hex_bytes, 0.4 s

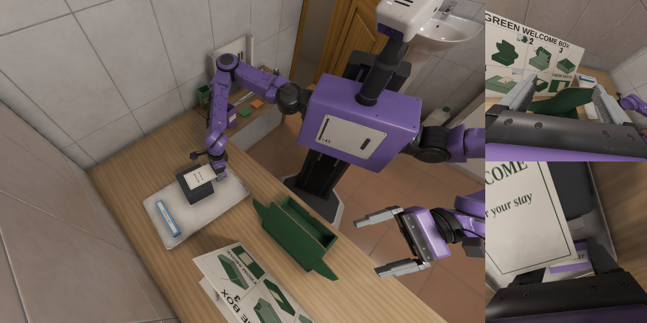R -129 824 498, -10 99 -4, -39 0 92, 69. L 266 494 108, -91 36 -20, -34 -37 86, 94. Base. Camera 844, -1 83 56, 100 2 0

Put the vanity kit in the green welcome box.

7FA7F969A80080080059E800800800800800800000800800800
